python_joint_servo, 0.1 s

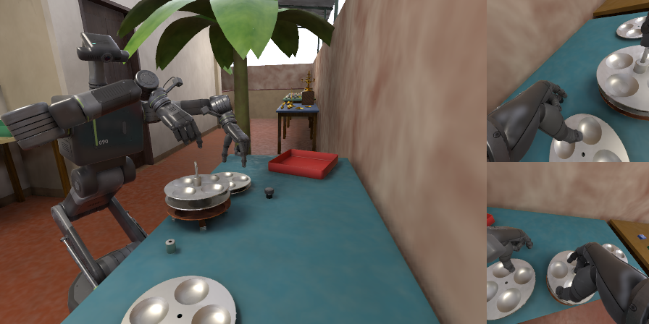R joints 106 20 -75 103 -118 88 -85, 530 41 225, 3 34 -94, 99 -12 -1, 37, tips 15 12 124, 15 84 126, 6 44 75, -10 40 66, -22 39 60. L joints 105 53 -90 103 72 -61 56, 582 187 131, -2 -21 -98, -100 7 0, 56, tips 15 1 125, 15 -95 126, 6 -44 74, -10 -41 66, -21 -39 59. Torso joints 176. Base. Camera 1149 -514 407, -57 76 -30, 81 59 -3
right.servo_j([1.842, 0.341, -1.301, 1.798, -2.059, 1.539, -1.491])
right.gripper.move(0.037)
right.move_thumb(0.015, 0.012, 0.124)
right.move_index(0.015, 0.084, 0.126)
right.move_middle(0.006, 0.044, 0.075)
right.move_ring(-0.010, 0.040, 0.066)
right.move_little(-0.022, 0.039, 0.060)
left.servo_j([1.825, 0.916, -1.567, 1.805, 1.253, -1.061, 0.978])
left.gripper.move(0.056)
left.move_thumb(0.015, 0.001, 0.125)
left.move_index(0.015, -0.095, 0.126)
left.move_middle(0.006, -0.044, 0.074)
left.move_ring(-0.010, -0.041, 0.066)
left.move_little(-0.021, -0.039, 0.059)
torso.move(0.176)
base.move(0.000, 0.000, 0.000)

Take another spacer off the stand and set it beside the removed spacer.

right.servo_j([1.792, 0.472, -1.277, 1.770, -2.041, 1.415, -1.656])
right.gripper.move(0.033)
right.move_thumb(0.015, 0.015, 0.124)
right.move_index(0.015, 0.080, 0.126)
right.move_middle(0.006, 0.044, 0.074)
right.move_ring(-0.009, 0.040, 0.066)
right.move_little(-0.021, 0.039, 0.060)
left.servo_j([1.849, 0.830, -1.553, 1.785, 1.219, -1.129, 1.093])
left.gripper.move(0.055)
left.move_thumb(0.016, 0.001, 0.125)
left.move_index(0.015, -0.094, 0.126)
